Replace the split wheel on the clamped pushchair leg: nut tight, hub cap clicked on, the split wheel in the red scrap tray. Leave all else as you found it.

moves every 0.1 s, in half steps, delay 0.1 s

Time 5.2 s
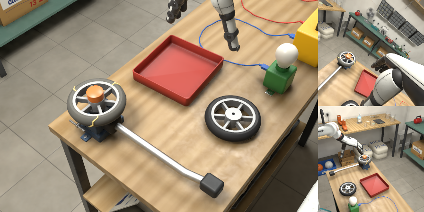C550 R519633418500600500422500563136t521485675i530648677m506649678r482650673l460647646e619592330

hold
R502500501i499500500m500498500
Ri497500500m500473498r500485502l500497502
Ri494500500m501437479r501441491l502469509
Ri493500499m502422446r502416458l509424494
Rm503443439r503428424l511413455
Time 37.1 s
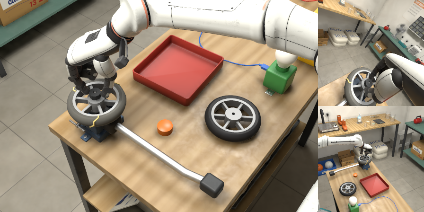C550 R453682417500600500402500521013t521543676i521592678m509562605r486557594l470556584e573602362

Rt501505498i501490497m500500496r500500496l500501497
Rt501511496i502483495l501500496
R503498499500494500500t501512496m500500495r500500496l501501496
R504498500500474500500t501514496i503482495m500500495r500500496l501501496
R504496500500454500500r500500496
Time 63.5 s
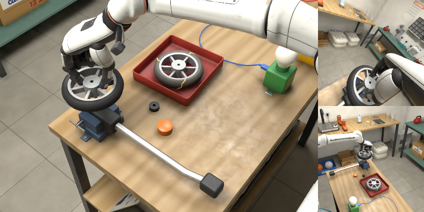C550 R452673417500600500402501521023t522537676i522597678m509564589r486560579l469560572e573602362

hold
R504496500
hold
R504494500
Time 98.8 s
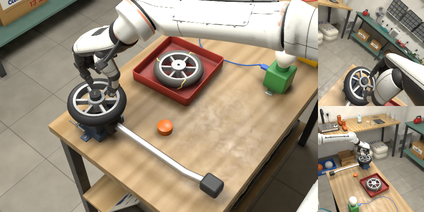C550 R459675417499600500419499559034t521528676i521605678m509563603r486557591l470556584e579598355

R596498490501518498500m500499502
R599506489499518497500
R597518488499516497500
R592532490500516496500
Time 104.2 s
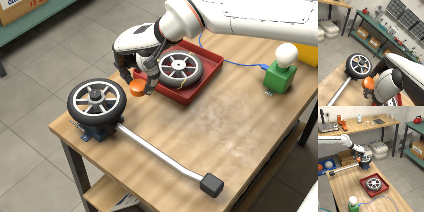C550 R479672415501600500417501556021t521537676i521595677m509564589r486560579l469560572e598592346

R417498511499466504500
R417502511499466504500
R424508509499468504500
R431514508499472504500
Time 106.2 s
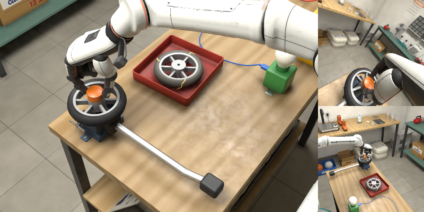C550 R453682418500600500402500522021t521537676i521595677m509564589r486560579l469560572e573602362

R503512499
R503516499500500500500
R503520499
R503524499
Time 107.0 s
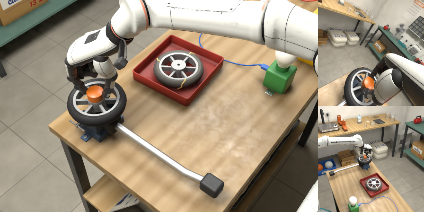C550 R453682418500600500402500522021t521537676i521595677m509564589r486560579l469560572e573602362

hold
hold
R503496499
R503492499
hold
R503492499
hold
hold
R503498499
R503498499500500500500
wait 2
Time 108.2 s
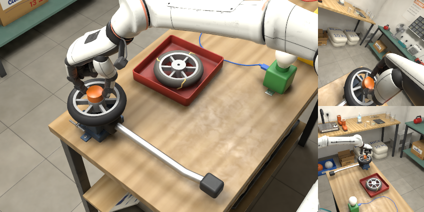C550 R453682418500600500402500522021t521537676i521595678m509564589r486560579l469560572e573602362

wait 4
Rt503522495i504478494
Rt501506499i501493499
Rt500499500i500501500
Rt500499500i500501500
Rt500498500i500501500
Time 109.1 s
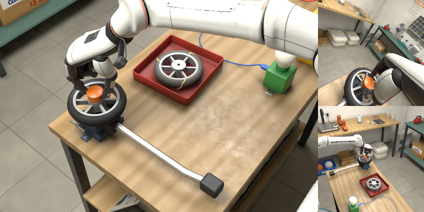C550 R453682418500600500402500522023t521536676i521597678m509564589r486560579l469560572e573602362

Rt500498500i500501500
Rt500494500i500506500m500499503r500499502l500499502
Rt501493500i501508499m500499508r500499505l500498505
Rm500499508r500498505l501496506
Ri500502500m499500509r500498510l501498507
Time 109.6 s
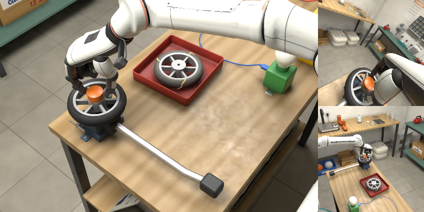C550 R453682417500600500402500522031t520530676i521603678m509563593r486559582l469558574e573602362

R502494501t500497501i499503501m499499508r500499507l500500505
R502474501t500492501i500508501m500499507r500499506l500500504
R504452501t500489500i500511500m500500503r500500503
R506432500m500500502r500500503l501500502
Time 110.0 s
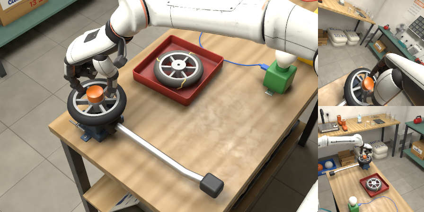C550 R453680418500600500402500522039t521525677i521609678m509562604r486557591l469557581e573602362

R511422498l501500502
R530420494
R549428491t500499500
R563446488l500499501
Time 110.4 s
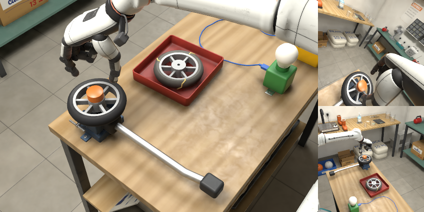C550 R456665417500600501402500522052t521517676i521617678m509562605r486557594l470556584e577600360

R563464486
R551478490
R537484493
R519494496
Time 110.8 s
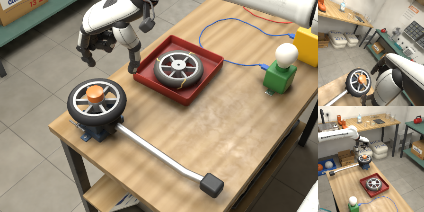C550 R468656414499600501402499522052t521516676i521617678m509562605r486557594l469555585e587595354

hold
hold
hold
hold
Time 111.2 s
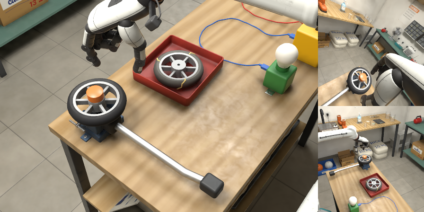C550 R470655414500600500402500522052t521516676i521617678m509562605r486557594l469555585e588595354

hold
hold
hold
hold
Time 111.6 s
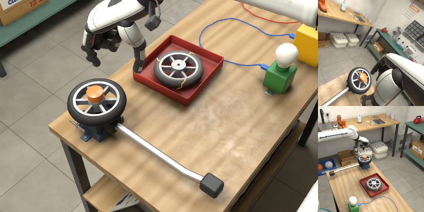C550 R470655414500600500402500522052t521516676i521617678m509562605r486557594l469555585e588595354

hold
hold
hold
hold
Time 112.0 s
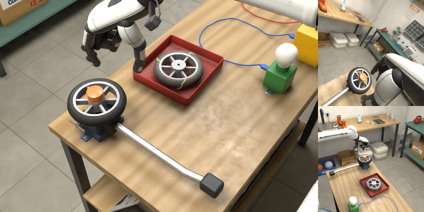C550 R470655414500600500402500522052t521516676i521617678m509562605r486557594l469555585e588595354

done
